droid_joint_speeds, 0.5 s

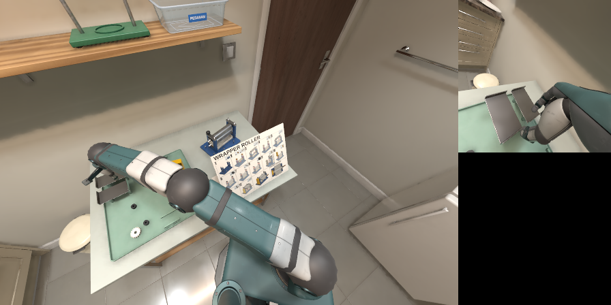R joints -77 62 45 36 8, 219 766 199, -8 2 -100, 34 94 -1, 21, tips 15 22 125, 15 72 125, 7 44 74. Torso joints 660. Base. Camera 12 189 803, 59 13 -80, 21 -98 0

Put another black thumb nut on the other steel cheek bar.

[-0.10, -0.14, 0.61, -0.46, -0.16, 0.78, 0.000, 0.000, 0.000, 0.000, 0.000, 0.000, 0.000, 0.000, 0.000, 0.000, 0.000, 0.000, -0.002]
